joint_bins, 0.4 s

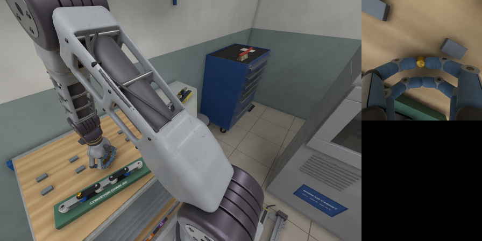R joints -7 42 113 0 24 69, 759 62 16, 0 0 -100, 47 -89 0, 10, tips 18 -14 130, 18 12 129, -18 7 127, -18 -6 127. Torso joints 464. Base. Camera 242 127 604, 51 -57 -65, -74 -67 0

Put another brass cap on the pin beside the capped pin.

125 105 135 128 144 82 0 128 127 129 128 129 130 128 129 130 128 127 129 128 128 128 128
